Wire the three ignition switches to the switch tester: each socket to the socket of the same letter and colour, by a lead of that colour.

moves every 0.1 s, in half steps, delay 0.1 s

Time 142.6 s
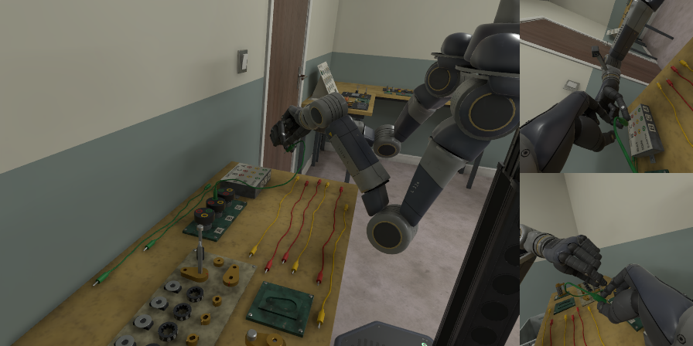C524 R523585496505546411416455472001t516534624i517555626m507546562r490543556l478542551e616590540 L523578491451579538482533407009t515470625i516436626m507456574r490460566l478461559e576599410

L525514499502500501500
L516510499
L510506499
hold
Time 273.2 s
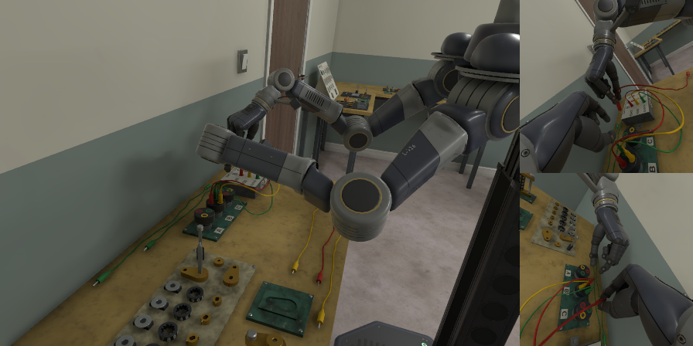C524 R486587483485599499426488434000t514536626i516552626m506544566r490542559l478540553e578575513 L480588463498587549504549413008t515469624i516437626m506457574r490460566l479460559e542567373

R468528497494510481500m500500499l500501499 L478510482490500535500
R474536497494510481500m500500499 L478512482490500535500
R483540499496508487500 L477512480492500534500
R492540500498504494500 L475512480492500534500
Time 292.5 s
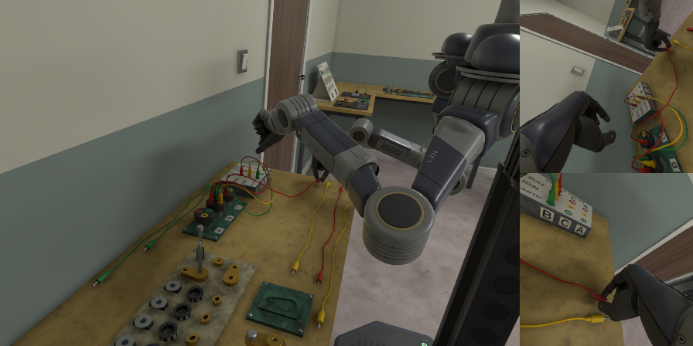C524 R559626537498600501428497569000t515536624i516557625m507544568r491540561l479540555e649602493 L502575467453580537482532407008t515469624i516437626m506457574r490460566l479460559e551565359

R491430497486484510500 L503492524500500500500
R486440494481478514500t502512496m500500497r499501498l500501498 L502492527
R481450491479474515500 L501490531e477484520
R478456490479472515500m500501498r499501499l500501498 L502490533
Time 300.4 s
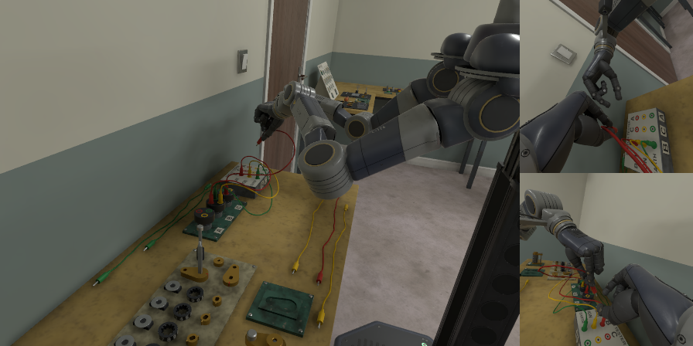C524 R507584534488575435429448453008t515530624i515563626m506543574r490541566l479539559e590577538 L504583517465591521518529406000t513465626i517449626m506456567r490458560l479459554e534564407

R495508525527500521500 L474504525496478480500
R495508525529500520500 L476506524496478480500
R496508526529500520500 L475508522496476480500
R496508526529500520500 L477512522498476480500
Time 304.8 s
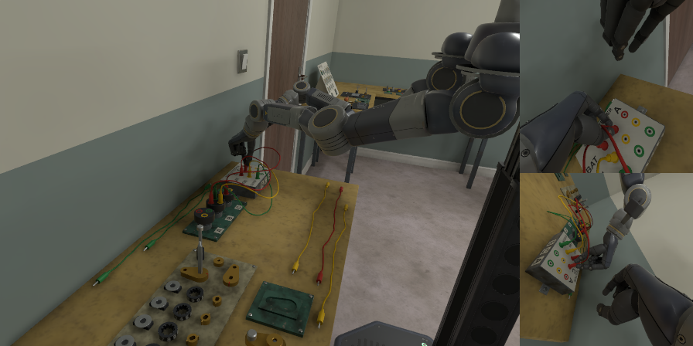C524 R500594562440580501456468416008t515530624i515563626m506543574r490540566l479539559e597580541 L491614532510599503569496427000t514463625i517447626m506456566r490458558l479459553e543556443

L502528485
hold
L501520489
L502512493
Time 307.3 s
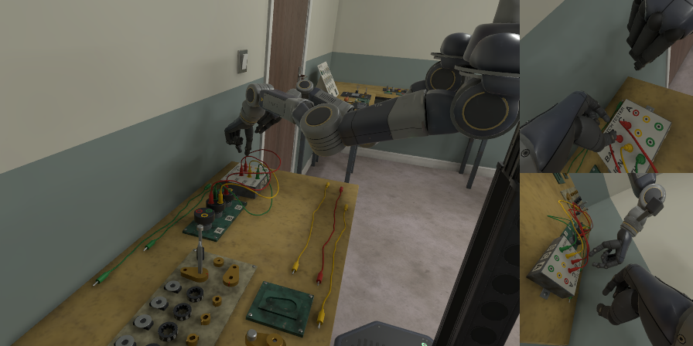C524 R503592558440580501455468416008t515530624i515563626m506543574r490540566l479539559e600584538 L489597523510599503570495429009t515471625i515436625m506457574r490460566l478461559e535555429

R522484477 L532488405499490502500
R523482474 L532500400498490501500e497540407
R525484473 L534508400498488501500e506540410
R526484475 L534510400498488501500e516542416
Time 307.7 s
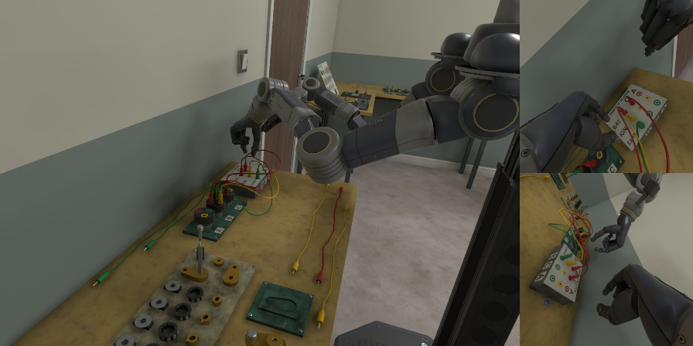C524 R507589554440580502455468416008t515530624i515563626m506543574r490540566l479539559e603586537 L494595505508600503575496434009t515471625i515436625m506457574r490460566l478461559e533562413

R528484475 L534510400498488501500e526542419
R528482475499500498500 L534512400499486502500e531540424
R528482475 L535512402499486502500
R528484475 L533510402496486501500
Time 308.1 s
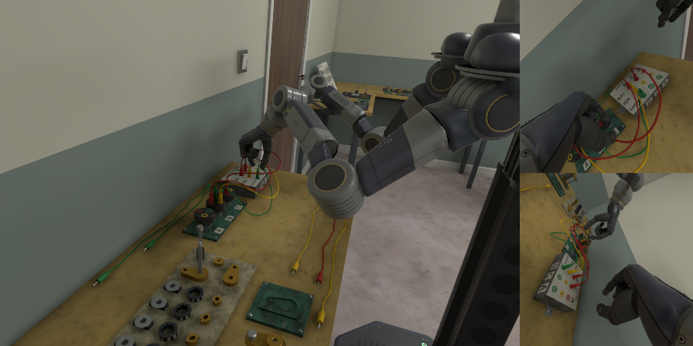C524 R513586549440580502455468416008t515530624i515563626m506543574r490540566l479539559e606589534 L501597483505600503581498442009t515471625i515436625m506457574r490460566l478461559e539572394

R526484475 L533510402496486501500
R526484475 L532512400499486502500
R526484475 L532512400499486502500e569534437
R526484475 L535510402496486501500e572528441
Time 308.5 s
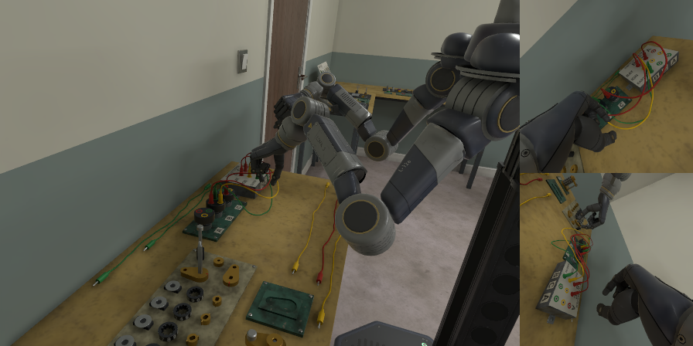C524 R519582544441580502455468416008t515530624i515563626m506543574r490540566l479539559e608592532 L508599461503600503587499451009t515471625i515436625m506457574r490460566l478461559e551581379

R524484476 L535510402496488501500e582530448
R523486478498500501500 L532512400497488503500e595530454
R521488481 L532514400499488502500e603526460
R520486483 L533514402498488501500e606516464
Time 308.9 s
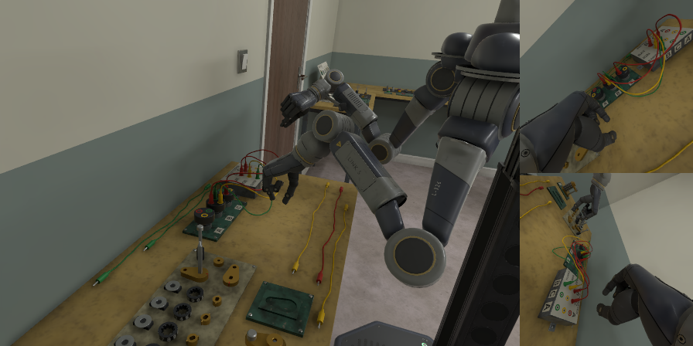C524 R524579538440580501455468417008t515530624i515563626m506543574r490540566l479539559e611594529 L516601437500600502592501461009t515471625i515436625m506457574r490460566l478461559e577590365

R518488484 L530524407498488501500e599492449
R516490485 L528536414499490502500e599474441
R515492487 L523550430498494501500e586464445
R513492488 L516558449498496501500e550440432
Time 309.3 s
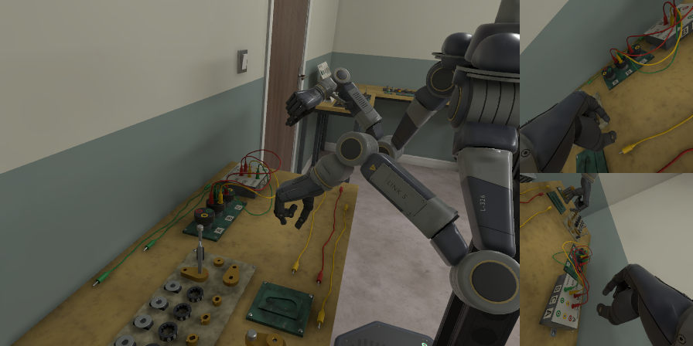C524 R528576534440580501455468417008t515530624i515563626m506543574r490540566l479539559e612595528 L522608417498600501595502469009t515471625i515436625m506457574r490460566l478461559e599585353

R510494491 L511558467e518432434
R508494493 L507548483500498500500e501452456
R507496496 L505528494e496476480
L504510499e496492495
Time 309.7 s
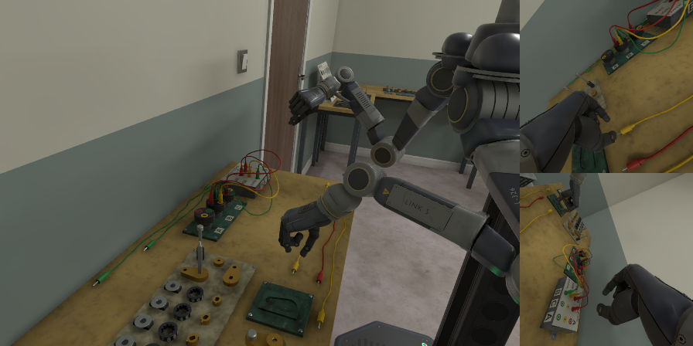C524 R530575533440580501455468417008t515530624i515563626m506543574r490540566l479539559e613596527 L524619411498600501595502470009t515471625i515436625m506457574r490460566l478461559e601575343

Le498500501
L502498499
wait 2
L501500502
R503500503 L499500504
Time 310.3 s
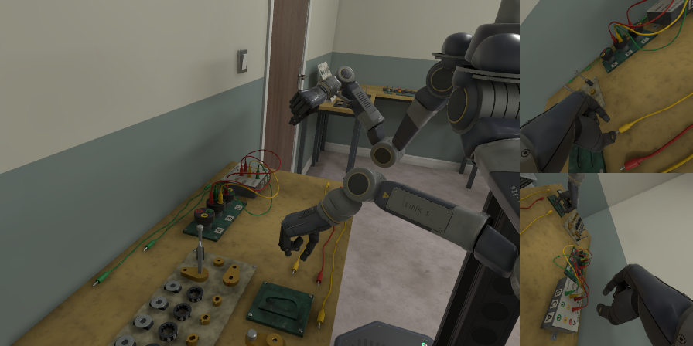C524 R530575532440580501455468417008t515530624i515563626m506543574r490540566l479539559e613596527 L524620411498600501595502470009t515471625i515436625m506457574r490460566l478461559e601575343

hold
hold
hold
R502498499 L505516503500502500500e492490494
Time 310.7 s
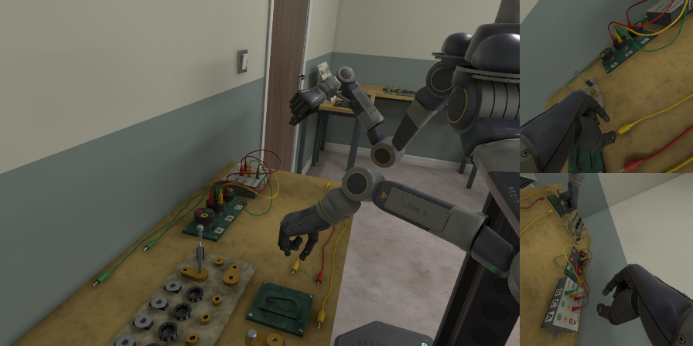C524 R530575533440580501455468417008t515530624i515563626m506543574r490540566l479539559e613596527 L524620412498600501595502470009t515471625i515436625m506457574r490460566l478461559e601575343

L508532506499504498500e483482486
L508538506499504498500e479480486
L506538505500504500500e479482487
L502530501e485486492
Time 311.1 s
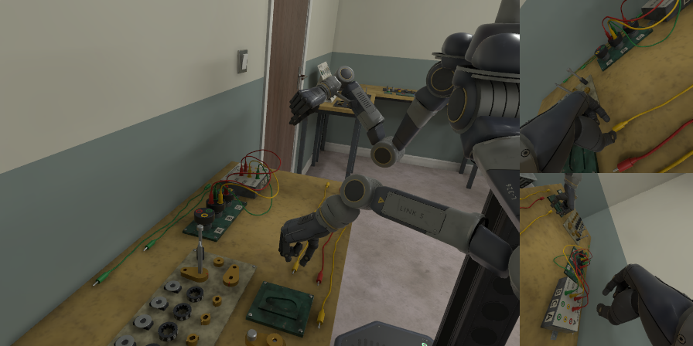C524 R530575533440580501455468417008t515530624i515563626m506543574r490540566l479539559e613595527 L525627413499600500595501468009t515471625i515436625m506457574r490460566l478461559e597571340

L502518499e488492495
L502508499e493496498
hold
hold
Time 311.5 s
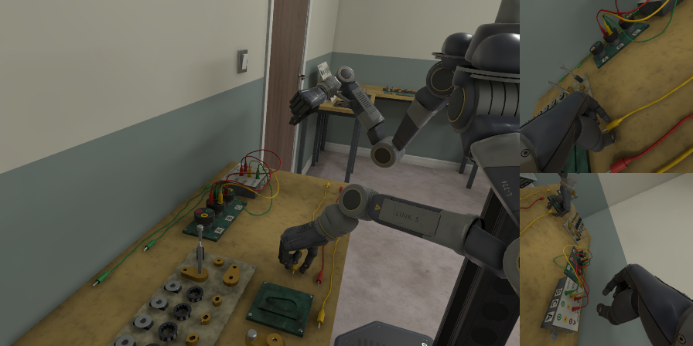C524 R530575533440580501455468417008t515530624i515563626m506543574r490540566l479539559e613595527 L525630413499600501594501467009t515470625i515436625m506457574r490460566l478461559e595570339

Lt500500499
Lt500495500i500503501
hold
L502502499i501505500
Lt500493499i501507499
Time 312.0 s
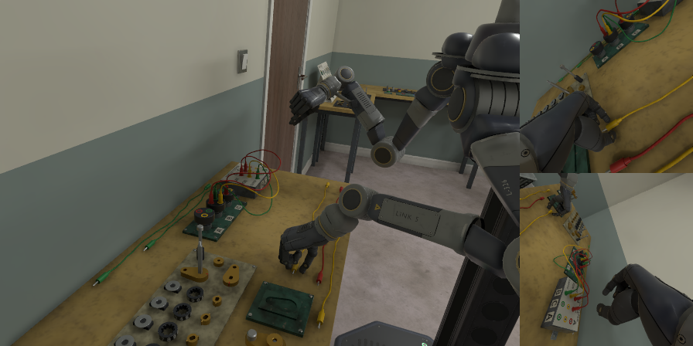C524 R530575533440580501455468417008t515530624i515563626m506543574r490540566l479539559e613595527 L525630413499600501594501467006t515469625i515439626m506457574r490460566l478461559e595569339

Lt500493499i501506499
Lt500493499i500505500
Lt500495498i500503499
Lt501492497i501507497m500500498r500500498l500499498
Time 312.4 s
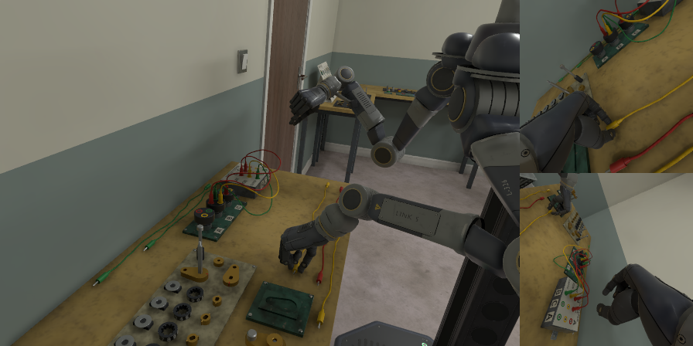C524 R530575533440580501455468417008t515530624i515563626m506543574r490540566l479539559e613595527 L525630413499600501594501467001t514466625i516443626m506457574r490460566l478461559e595569339

Lt502488496i502511495m500500497r500500497l501500497
Lm500500497r500500497l501499497
Lm500500497r500500497l501499497
Lm500500497r500500497e495496497
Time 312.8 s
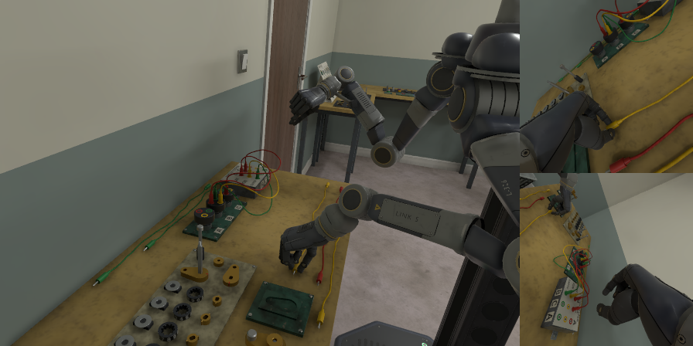C524 R530575533440580501455468417008t515530624i515563626m506543574r490540566l479539559e613595527 L525630413499600501594501467000t515465624i516444625m506457571r490460563l479461556e595569339

L500498500m500500497r500500497l500500498e488490493
R498498494 L502478499m500500497r500499497l500500498e487484491
R493496490 L502454501
R492494486 L500432508m500500497r500499497l500499498
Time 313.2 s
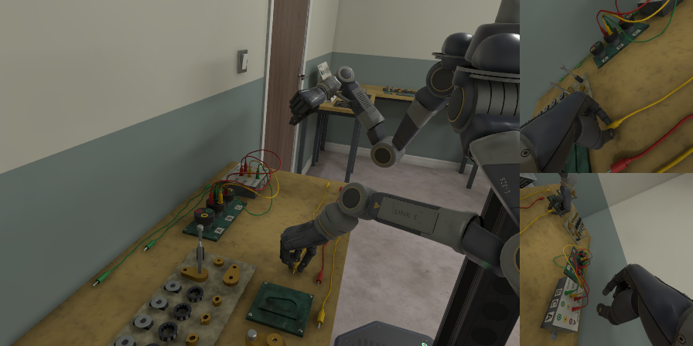C524 R530575532440580501455468417008t515530624i515563626m506543574r490540566l479539559e613595527 L525628413499600500594501467000t515465624i516444625m506456568r490460560l479460554e593567338

R490492482 L498420520502502499500
R485490479 L495420537511510497500m500500497r500499498l500499498
R482492476 L490430551523518493500
R479492473 L488446558527520492500
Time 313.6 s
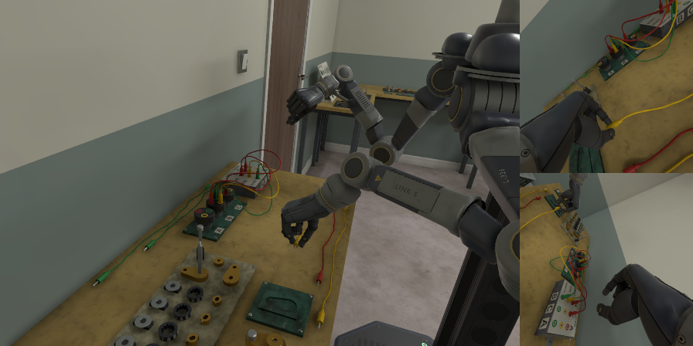C524 R526573528440580501455468417008t515530624i515563626m506543574r490540566l479539559e610595527 L524610419501600507593502462000t515465624i516444625m506456564r490458557l478459551e584561336

R479488471 L487460560527520492500m500499498r499499499l500499500
R478488469 L487468560529522493500
R477488467 L487474560529522493500e461488508
R477488467 L487480560527520494500
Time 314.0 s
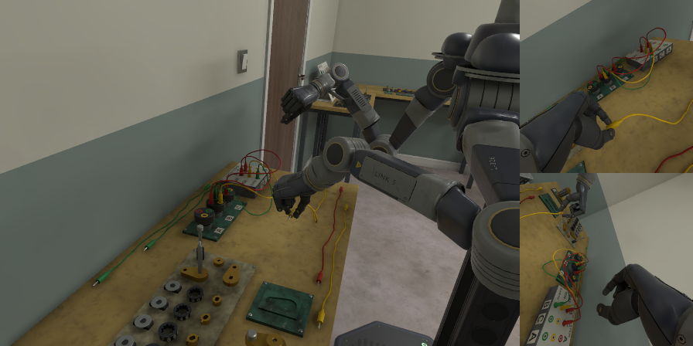C524 R521572522441580501455468417008t515530624i515563626m506543574r490540566l479539559e608594527 L521603432509597524586505450000t515465624i516444625m506455563r490457556l478458551e578558337

R477490467 L487482560527520492500
R477490465500500500500 L489482560529520491500
R477492465 L488484558529520493500
R477494465 L490484557529520493500
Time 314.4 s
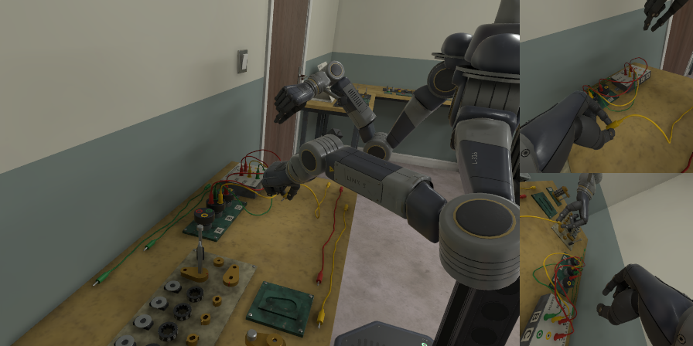C524 R516570515441581501455468417008t515530624i515563626m506543574r490540566l479539559e604592526 L518598446520589541578511438000t515465624i516444625m506455562r489457556l478458551e569559341

R479496465 L490484557529520491500
R483498463 L489484560527520492500
R485502465 L487484560527520494500
R489506470 L490484562527522494500
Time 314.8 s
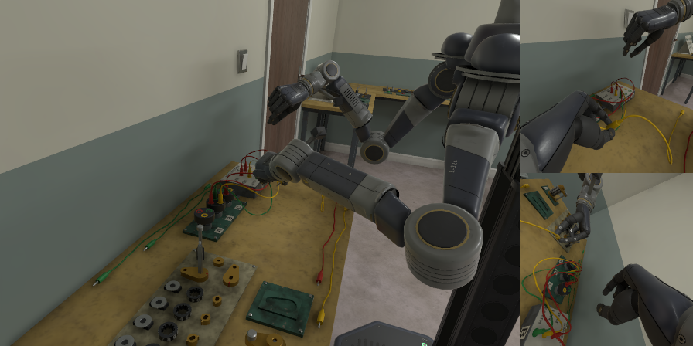C524 R510569507441581501455468417008t515530624i515563626m506543574r490540566l479539559e600591525 L516594459532577555569521430000t515465624i516444625m506455562r489457556l478458551e562568350

R494510473 L488484564527522494500e466534567
R501516477 L487484567527520494500e463526570
R505518482 L487482569527520492500e463522576
R507518488 L488482571527518492500e461516579
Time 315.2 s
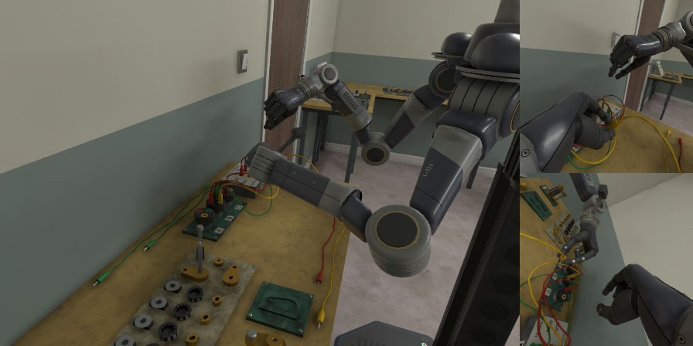C524 R508571500441581501455468417008t515530624i515563626m506543574r490540566l479539559e601592522 L513590474546562563558533425000t515465624i516444625m506455562r489457556l478458551e555576365

R510516491 L487482569525516494500
R510514493 L490486557520514496500
R509510495 L492488542513510496500
R506506498 L496492522
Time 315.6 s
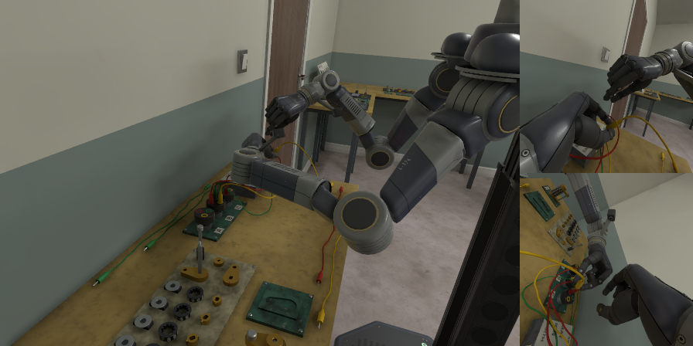C524 R509575498441580501455468417008t515530624i515563626m506543574r490540566l479539559e604594520 L510586489558548566550544425000t515465624i516444625m506455562r489457556l478458551e547578381

hold
hold
hold
hold
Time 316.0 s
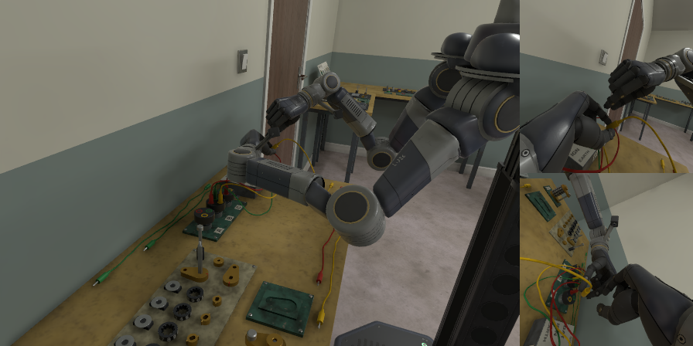C524 R510576498441580501455468417008t515530624i515563626m506543574r490540566l479539559e605595520 L510585491560545566549545425000t515465624i516444625m506455562r489457556l478458551e546578384

hold
R502498499
L504500499
hold
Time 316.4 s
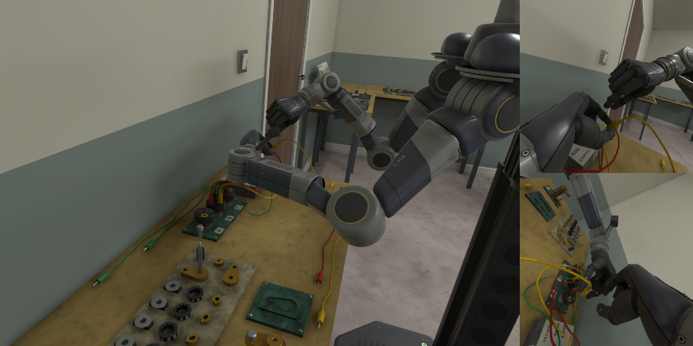C524 R510576498441580501455468417008t515530624i515563626m506543574r490540566l479539559e604595520 L510586491559545566549545425000t515465624i516444625m506455562r489457556l478458551e546578384

hold
hold
R517512487501500504500
R530524474502500506500
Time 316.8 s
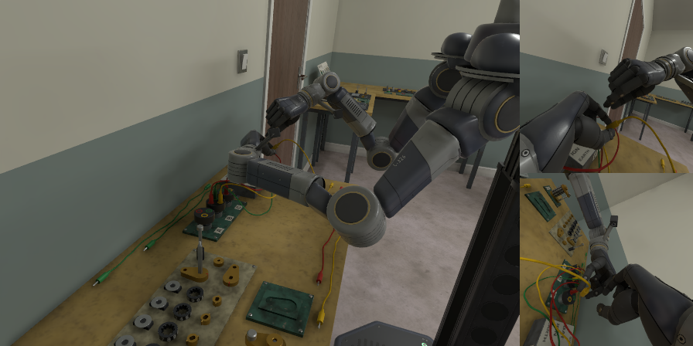C524 R510576498441580501455468417008t515530624i515563626m506543574r490540566l479539559e604595520 L510586491559545566549545425000t515465624i516444625m506455562r489457556l478458551e546578384

R531522472500500506500
R525516480
R515510489
hold
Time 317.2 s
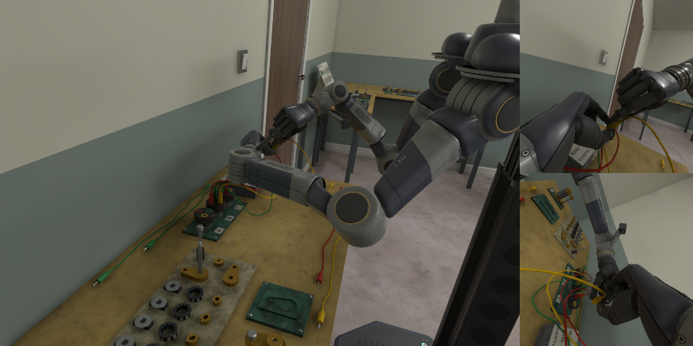C524 R516581492438578501456466417008t515530624i515563626m506543574r490540566l479539559e614599515 L510586491559545566549545425000t515465624i516444625m506455562r489457556l478458551e546578384

hold
hold
Rt500504500i500496500
Rt500505500i500495500
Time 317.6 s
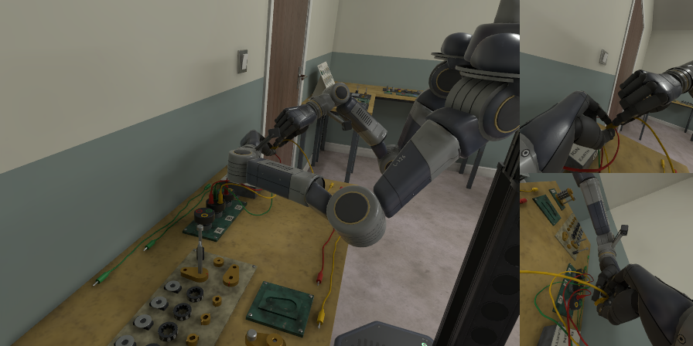C524 R516581492438578501456467417008t515530624i515563626m506543574r490540566l479539559e614599515 L510586491559545566549545425000t515465624i516444625m506455562r489457556l478458551e546578384

Rt500505500i500494500
Rt500505500i501494500
Rt500505500i501494500
Rt500501500
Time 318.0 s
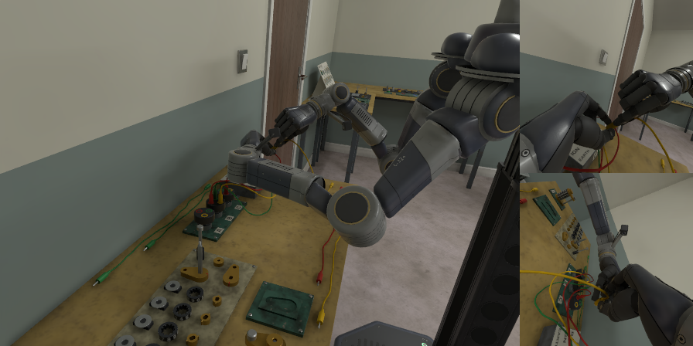C524 R516581492438578501456467417000t515536625i516557626m506544574r490540566l479539559e614599515 L510586491559545566549545425000t515465624i516444625m506455562r489457556l478458551e546578384

Rt501505498i501494498m500500499r500500499
Rt501508497i501492497m500500497r500500497l500500498
Ri501494497l501500497
Rt500510497i501491497m500500497r500500497
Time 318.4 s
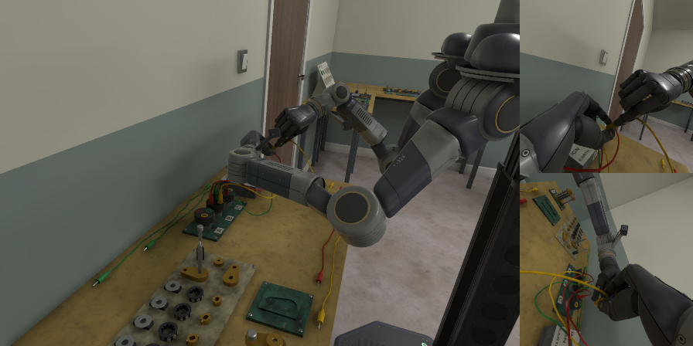C524 R516581492438578501456467417000t515537624i516555626m506544573r490540565l479539559e614599515 L510586491559545566549545425000t514465624i516444625m506455562r489457556l478458551e546578384

Rm500500497r500500497l501501497
Rt500509498m500500497r500500497
Rt501508498m500500497r500500497l500500498
Rm500500497r500501498l500500498 Lt502490497i501507498
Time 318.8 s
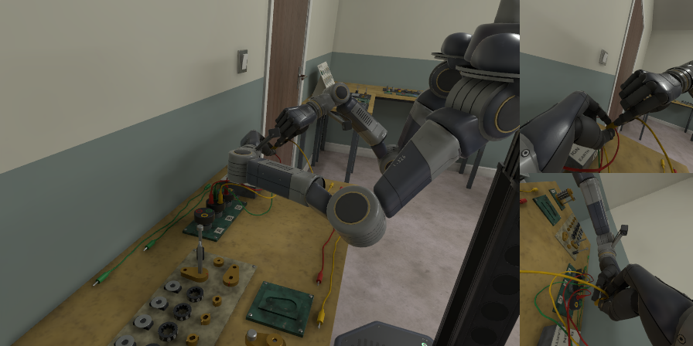C524 R516581492438578501456467417000t515537625i516555626m506544569r490540560l479540555e614599515 L510586491559545566549545425000t514465624i516444625m506455562r489457556l478458551e546578384

Lt501496499i500503499
Rm500501497r499501499l500501499 Lt500501500i500499500
Lt500502500i500498500
Rr500501499l500501499 Lt500503500i500497500
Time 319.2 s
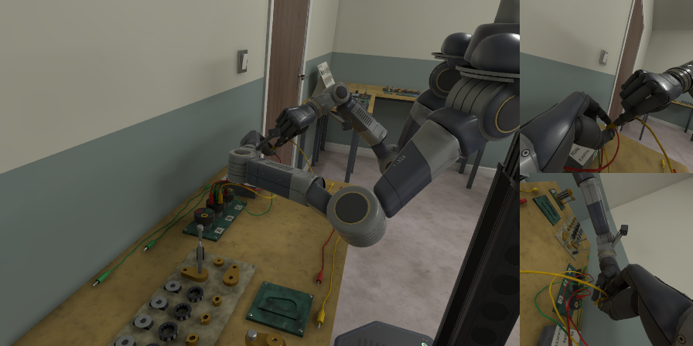C524 R516581492438578501456467417000t515537625i516555626m506544565r490541559l479540553e614599515 L510586491559545566549545425003t514466625i516442625m506455562r489457556l478458551e546578384

Lt500503500
Li499498500
Li499498500m500501504r500501504l501502502
L499498498t501501500i500498500l500501503
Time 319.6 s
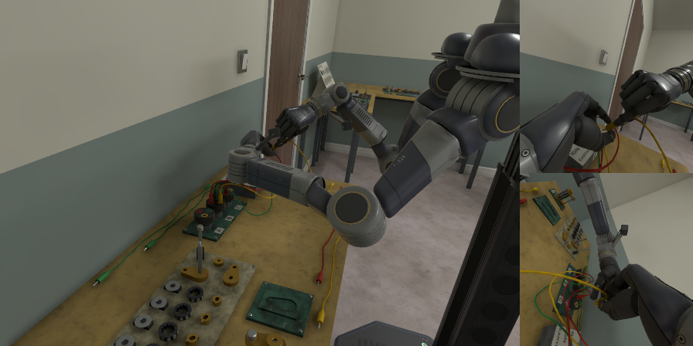C524 R516581492438578501456467417000t515537625i516555626m506545564r490542558l479541552e614599515 L510586491559545566549545425007t514469624i516440625m506455562r489457556l478458551e546578384

L487488483t501500500i500498500m500501508r501503504l501502505
R500498500 L471478467501500502500m500500505r500501505l500501503
R489500497499504496500 L462480459497500511500m500500503r500501505
R474502496497508489500 L463484461492500523500m500500502r500500504l500500502e479468486
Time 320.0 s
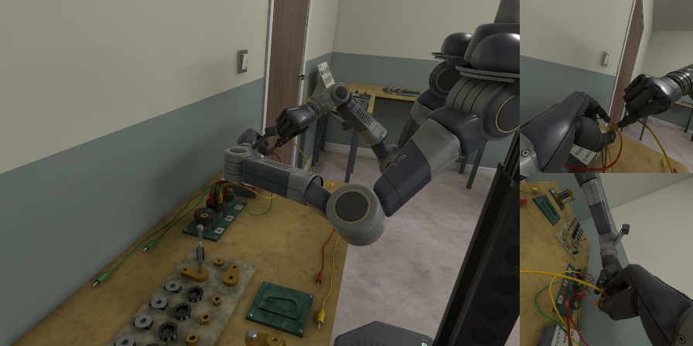C524 R515581492438579501456467417000t515537625i516555626m506545564r490542558l479541552e612599515 L505583487559546566548546425008t515469624i516437625m507456570r490460562l478460556e544575383

R463502495493512485500 L467492466490500530500m500500502e481468485
R459502496492516481500 L471498473492502534500m500500502r500500502e484474490
R461502495492518481500 L474502477492500534500m500500502r500500501l501500502
R463502497492518481500 L475504478490500535500m500500502
